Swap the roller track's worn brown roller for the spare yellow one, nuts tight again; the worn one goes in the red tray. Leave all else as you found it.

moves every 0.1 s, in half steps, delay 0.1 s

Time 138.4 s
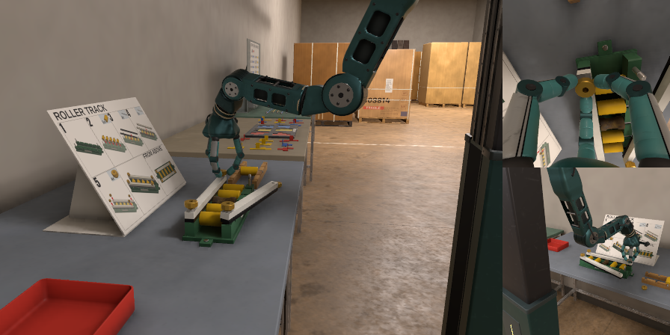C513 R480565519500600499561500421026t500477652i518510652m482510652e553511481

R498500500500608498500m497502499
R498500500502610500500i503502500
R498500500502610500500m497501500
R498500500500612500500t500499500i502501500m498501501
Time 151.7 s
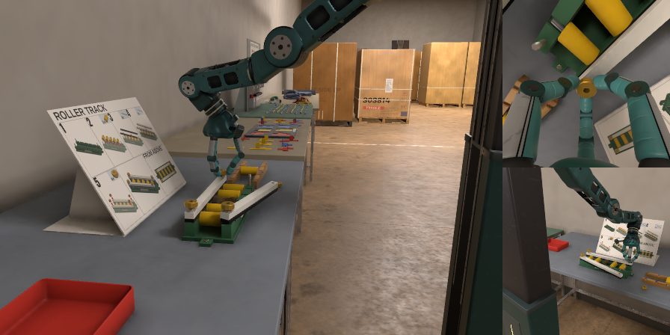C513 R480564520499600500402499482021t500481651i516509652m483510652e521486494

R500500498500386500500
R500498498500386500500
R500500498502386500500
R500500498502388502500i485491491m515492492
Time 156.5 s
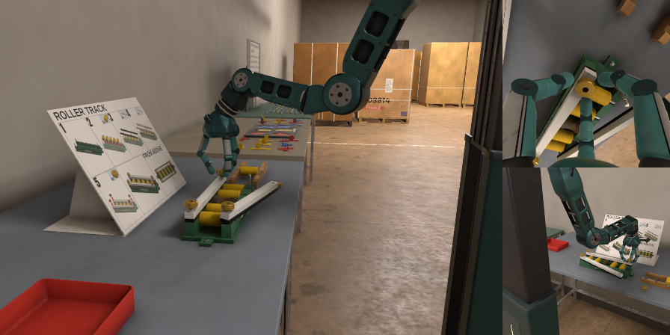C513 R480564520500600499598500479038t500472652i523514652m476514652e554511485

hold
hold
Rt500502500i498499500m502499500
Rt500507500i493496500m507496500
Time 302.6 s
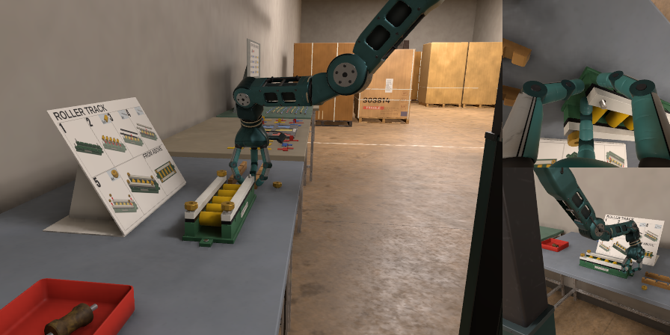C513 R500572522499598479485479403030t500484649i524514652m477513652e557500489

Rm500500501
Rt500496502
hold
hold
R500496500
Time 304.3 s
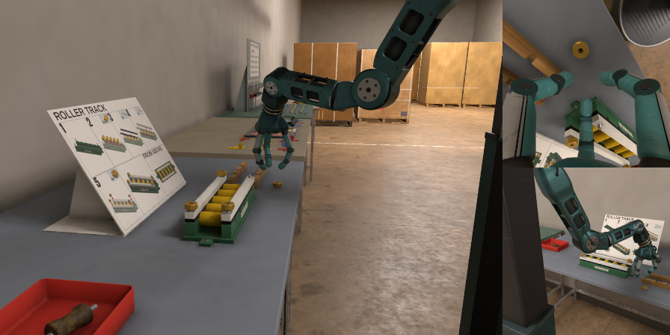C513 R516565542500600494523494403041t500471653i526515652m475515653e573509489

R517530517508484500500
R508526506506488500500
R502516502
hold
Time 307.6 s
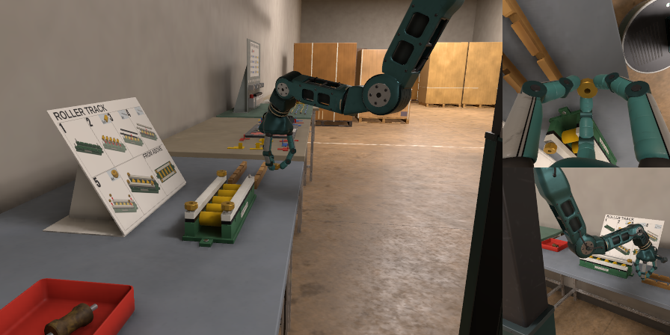C513 R517564542500600501550501413021t500482652i517510652m483510652e578511487

R449476426500468500500i483490491m518489490
R449490424500470500500
R455498432498474500500i483490490m517489490
R460500444498476500500
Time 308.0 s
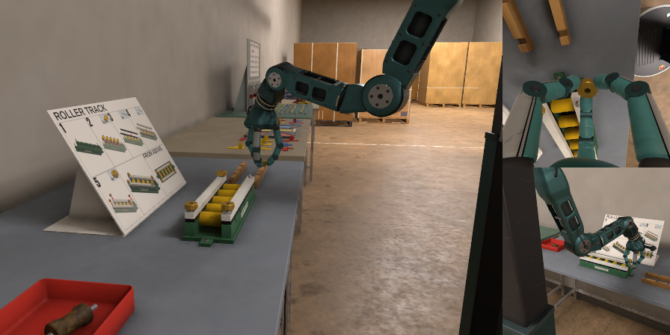C513 R506560527500600501569500427021t500482652i517510652m484509652e576512482

R470502457500482500500t500514493i482490490m518489490
R477504467500486500500
R485506477498490500500
R491508486498494502500m518489489
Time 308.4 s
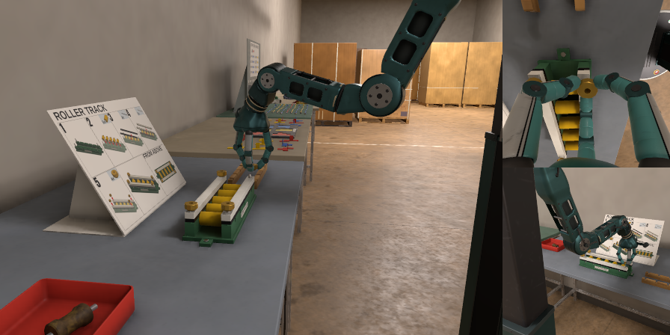C513 R500561518501600500578500437021t500482652i517510652m484509652e574511480

R496506494500496502500
hold
hold
hold
R500500500
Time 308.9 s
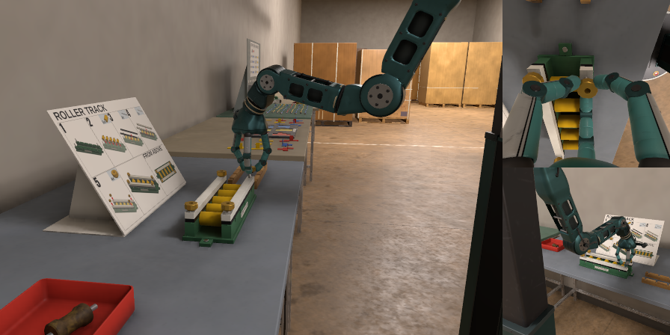C513 R499562517500600500579500439020t500482652i517510652m484509652e573511479

hold
R500502500
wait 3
R498502502
R496504504
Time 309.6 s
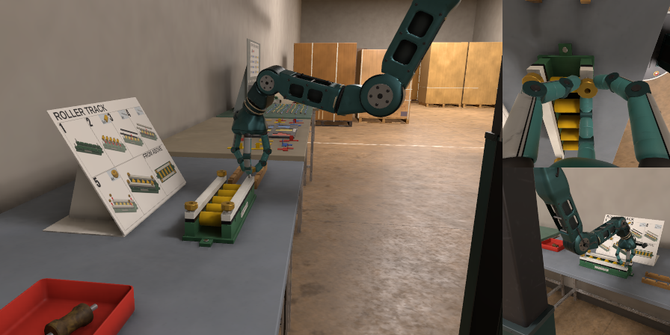C513 R499562517500600500579500439020t500482652i517510652m484509652e573511479

R496506502
R498506500
R500506500
R500506500500508500500
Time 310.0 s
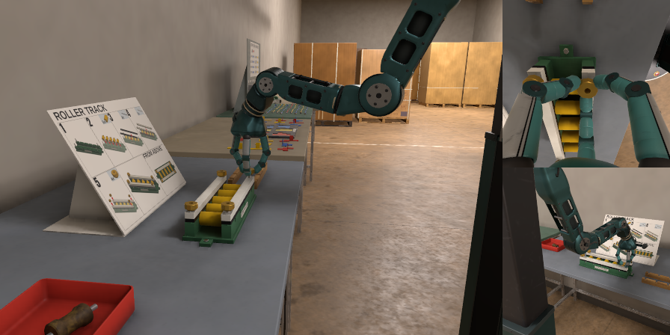C513 R499563517500600500579500439020t500482652i517510652m484509652e573511480

R502506500500544500500
R500502500500584500500t500515493i481489489m519489489
R500500500500606498500
R500500498500612500500
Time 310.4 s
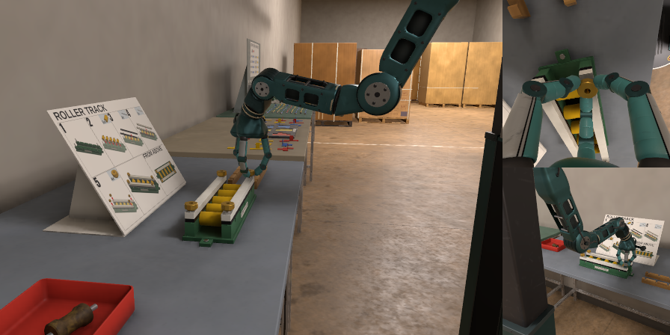C513 R499564517500600500556500417020t500482652i517510652m484509652e570510479

R500500498500612500500
R500500498500612500500
R500498498500614500500
R498498496500614500500
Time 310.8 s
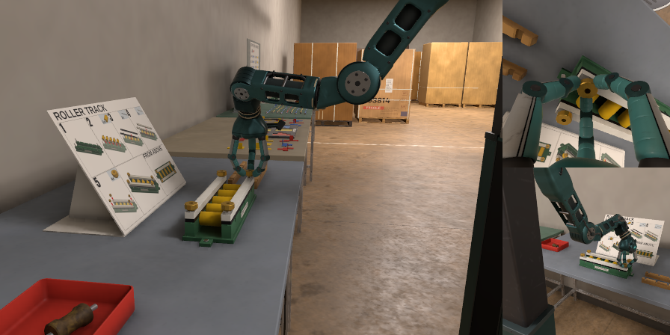C513 R499564517499600500477500403020t500482652i517510652m484509652e558504480

R498498496498612500500
R498498498498612502500
R498498498498614504500
R498498498498614504500
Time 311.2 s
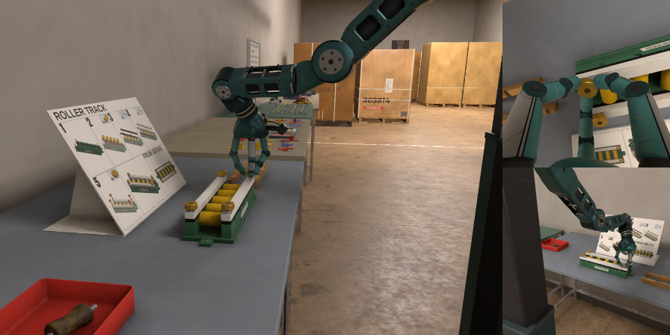C513 R499564517499600501412500452020t500482652i517510652m484509652e545492487

R498498498498614504500
R496498500496614504500
R496498500496614504500
R496498500496614504500
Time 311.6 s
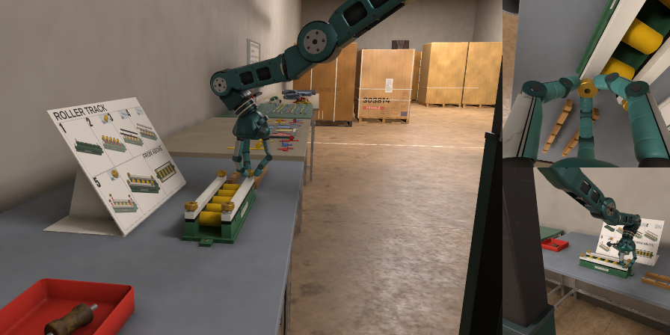C513 R500564517498600502405498533020t500482652i517510652m484509652e540482495

R496498502496614504500
R496498502496614502500
R496498502496614502500
R498498504496614502500
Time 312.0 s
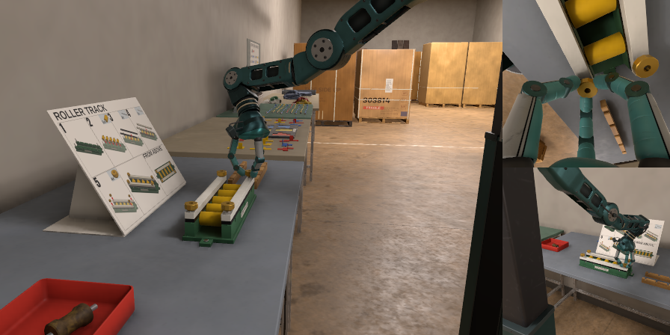C513 R500564516500600502461498592020t500482652i517510652m484509652e547488499

R498498504498614504500
R498498504500614504500
R500498502500616504500
R500498502500616502500
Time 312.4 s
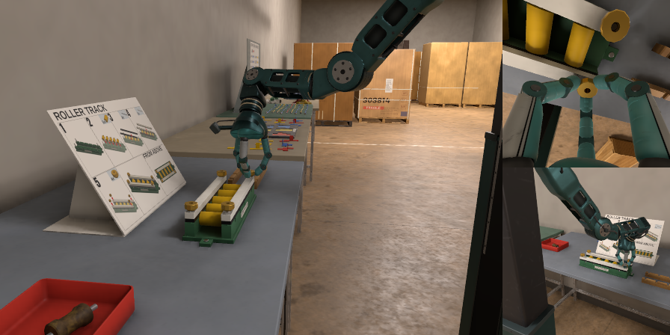C513 R499564516501600500542499591020t500482652i517510652m484509652e560500495

R502498502500614502500
R502498502502614502500
R502498502504614502500
R502498502502608502500
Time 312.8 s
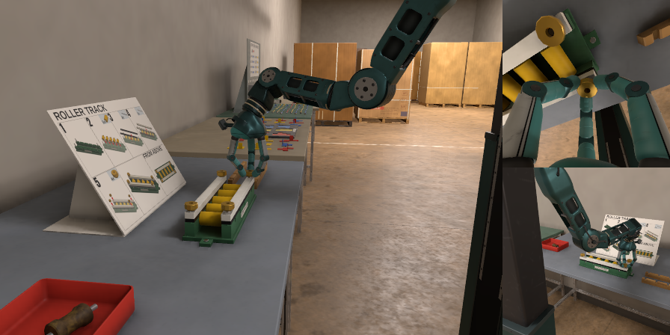C513 R499564517502600499596499529020t500482652i517510652m484509652e571509487

R502496502502572504500
R502492500
hold
hold
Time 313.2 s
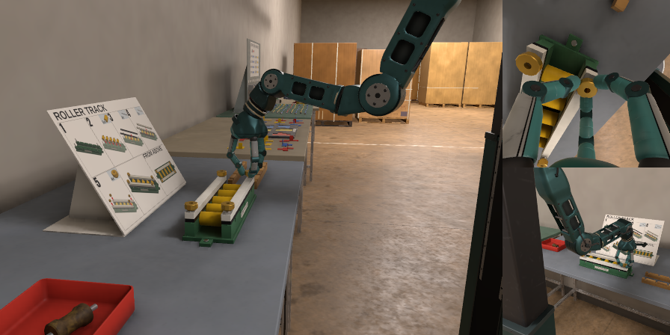C513 R499564517500600499597499477020t500482652i517510652m484509652e574511482

R504492500
hold
Rt500513494i485491492m515491492
R502494500500498500500t500505498i494497497m506496497
R502494500500492500500t500499500i501500500m499500500
R502494500500482502500t500499500
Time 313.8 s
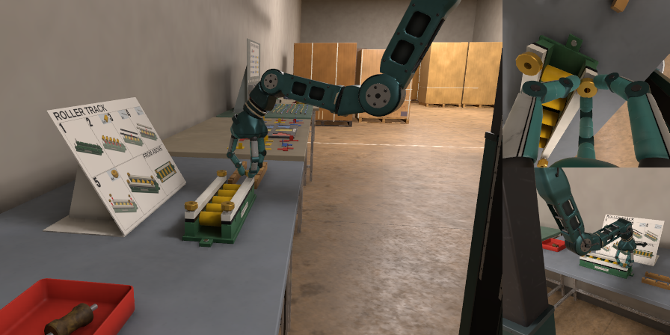C513 R499564517501600500597499478021t500482652i517510652m484509652e574511482

R502496500500472502500t500499500i501501500m499501500
R502500500500442500500t500499499i502501499m498501499
R500502502500410500500t500495500i504502500m496503500
R498502502500394502500t500493499i504503500m495503500
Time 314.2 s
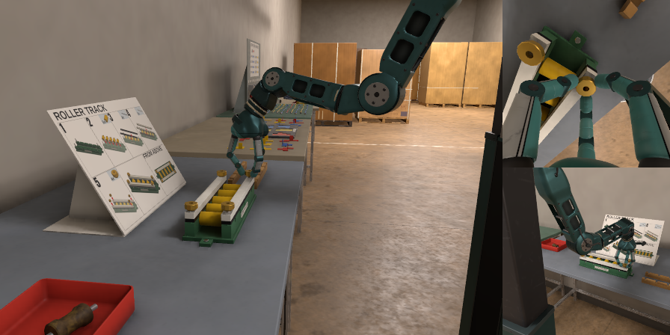C513 R500564517501600500600499502026t500478653i519511652m482510652e573510484

R498500502500390502500t500494500
R498500502498390500500t500498500
R498500500498390500500
R500500500500390500500
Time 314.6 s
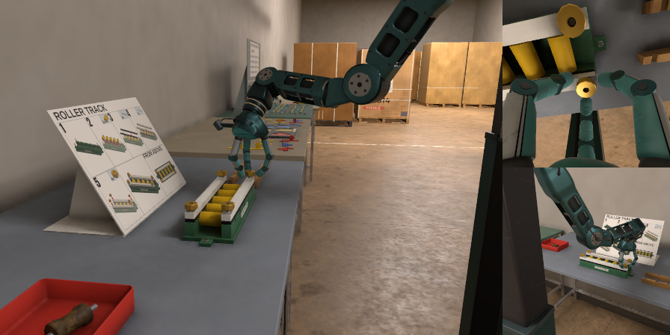C513 R499564517500600500568499573037t500472652i523513652m477513652e566505492

R500500500500390500500
R498498500500390500500
R498498500500390500500
R498498500502390500500
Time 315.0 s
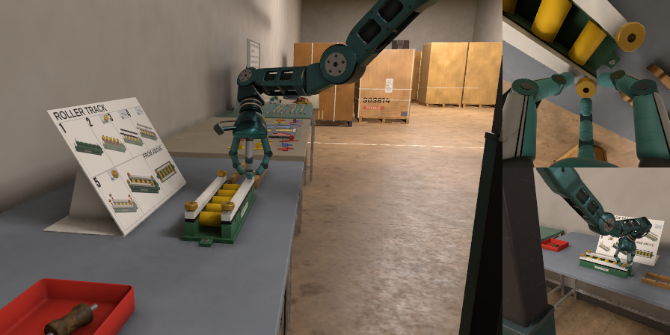C513 R499564517499600501493499600037t500473652i523513652m477513652e553493499

R500498498502392500500
R500498498502390500500
R500498498502390498500
R500500498502390498500
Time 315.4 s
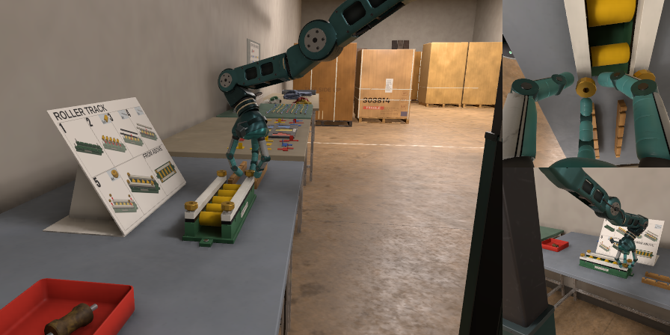C513 R499564517498600501423498563037t500473652i523513652m477513652e540480499

R498500498502390498500
R500502498502390498500
R500500498502390498500
R500500498500390498500
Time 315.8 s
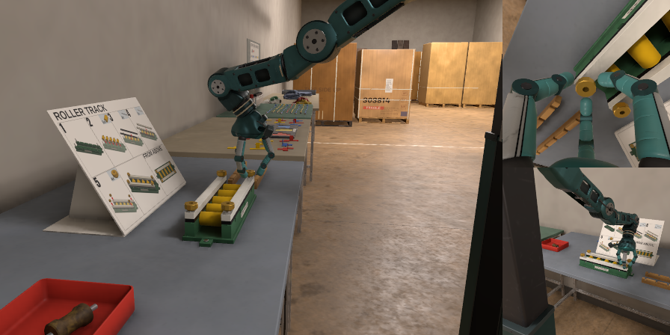C513 R499564517499600500401499487037t500473652i523513652m477513652e540484491

R500502498500390500500
R500502500500390500500
R502502500502390500500
R502500500502390500500
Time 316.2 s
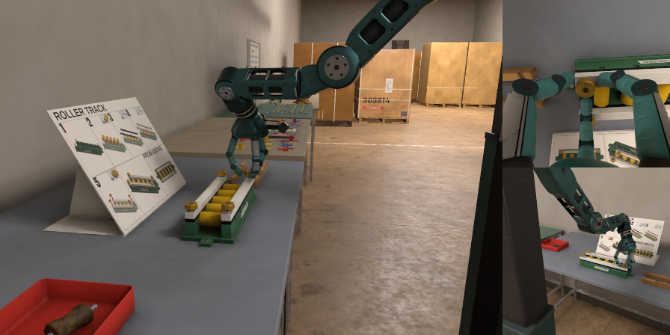C513 R499564517500600499441499419037t500473652i523513652m477513652e551498483

R502500498500390500500
R502500498500390502500
R502502500500390502500
R502502500500390502500
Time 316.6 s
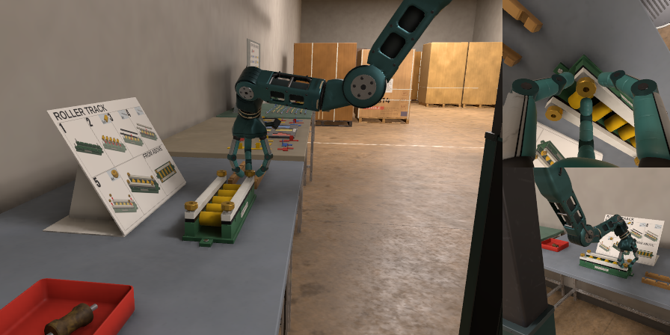C513 R499564517501600500519499402037t500473652i523513652m477513652e565508479

R500500500500396502500
R500500502500432502500
R498500502500474502500
R500500500
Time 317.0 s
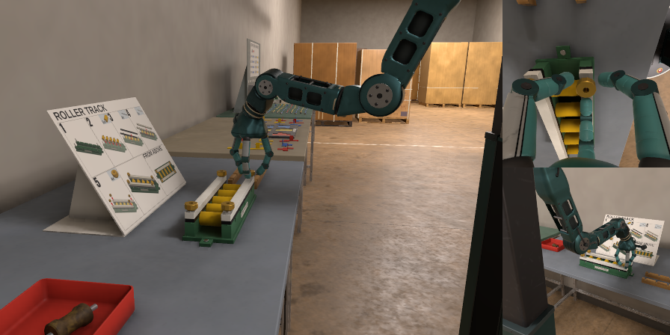C513 R499564517500600500578500437037t500473652i523513652m477513652e573511479

hold
Rt500502500i499499500m501499500
Rt500505500i496498500m504498500
hold
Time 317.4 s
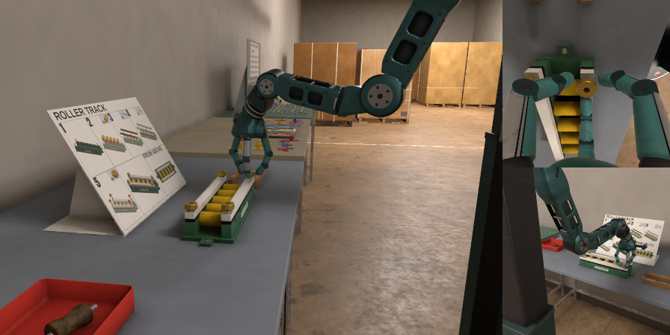C513 R499564517500600500579500438037t500473652i523513652m477513652e574511479

Rt500505500i496498500m504498500
Rt500502500i499499500m501499500
Rt500504498i495497498m505497498
Rt500501500i499500500m501499500
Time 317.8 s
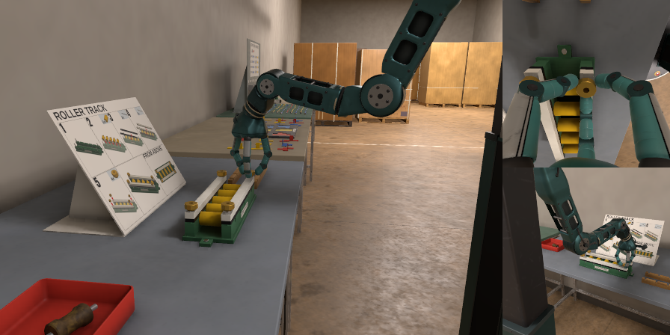C513 R499564517500600500579500438024t500480652i518510652m482510652e574511479

Rt500503499i496498499m504498499
Rt500509497i489494495m511494495
Rt500515493i482490490m518490490
R500500500500504500500t500515493i482490490m518489490
R500500500500538500500t500513494i484491491m516491491
R500500500500580498500
R500500500500604498500t500512494i486492492m515491492
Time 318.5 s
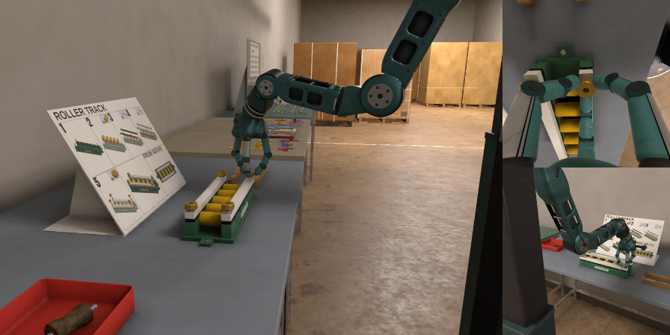C513 R499564517500600500571500430021t500481652i516509651m484509651e573511479

R500500500500612500500m514491492
R500500500500614500500
R498500500500612500500
R498500500500612500500t500513494i485491492m516490491
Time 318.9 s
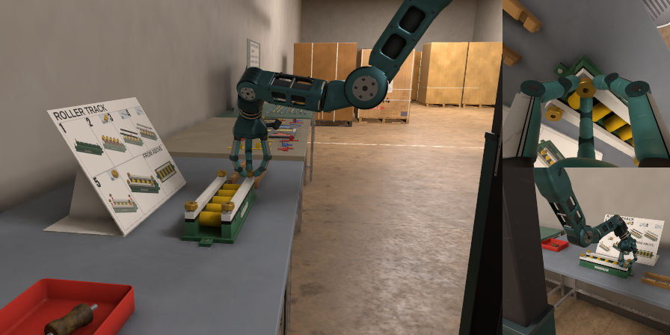C513 R499564517500600499499499400021t500481651i516509651m484510651e562506479

R498500500500614500500
R500500500500614500500t500514494i484490491
R500500500500612500500
R500500500498612502500
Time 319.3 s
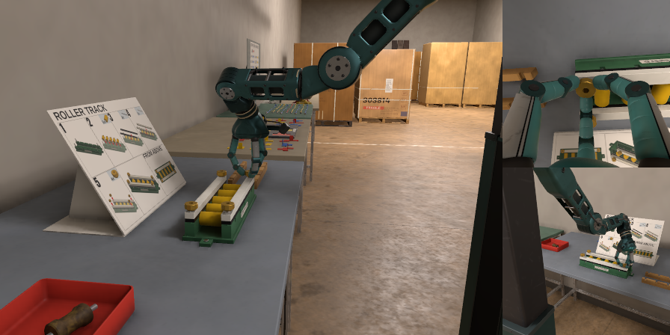C513 R499564517499600500425499434021t500481651i516509651m484509651e548495484

R500498500498612504500t500513494i485491492m515490491
R500498500498614504500
R500500500498612502500
R500500500498612502500t500512494i486491492m514491492
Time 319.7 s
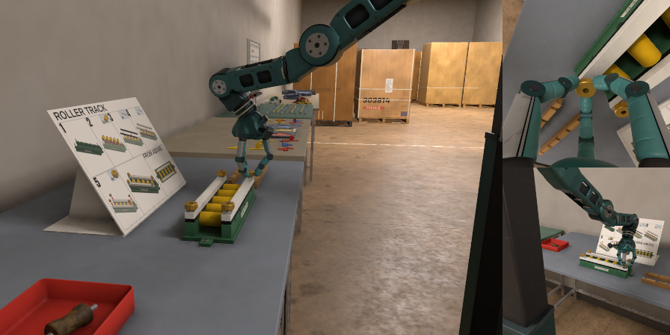C513 R499564517497600501401497511021t500481652i516509651m484509651e540483493

R500500500496612502500
R500500500496612500500
R500500500496614500500t500513494i485491492m515490491
R500500500496612500500
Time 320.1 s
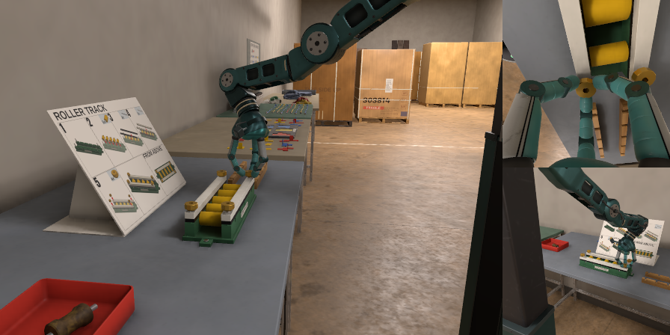C513 R499564517498600502441498581021t500481651i516509651m484510651e544484500

R500500500498612500500i485490492m516490491
R500500500498612500500
R500500500498614500500
R500500500500612500500i485490491m515490491
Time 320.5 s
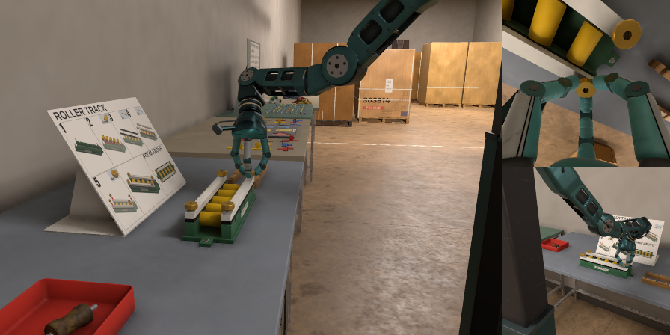C513 R499564517500600501521499598021t500481651i516509651m484509651e557497497

R500500500500612500500i486491492m515490492
R500500498500612500500i486491492m515490492
R500500498502614500500i486491492m514490492
R500500498502610502500i486491492m514490491
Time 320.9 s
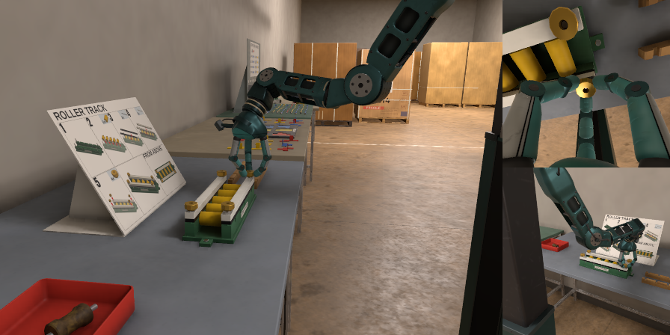C513 R499564517501600500587499550021t500481651i516509651m484510651e569507489

R500500498502606502500t500512494i486491492m514490491
R500500500502576502500i487491492m514490492
R498500500500534500500t500513494i486491492m514490492
Ri485490492m515490492
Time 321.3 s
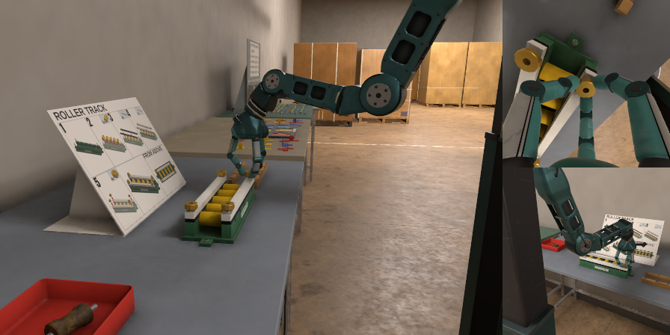C513 R499565517499600500598500480021t500481651i516509651m484509651e575511482

Ri485490491m515489491
Rt500512494i487491492m513490492
R498498500502496500500t500505498i494496497m506496497
R500500500502492500500t500499500i500500501m500500501
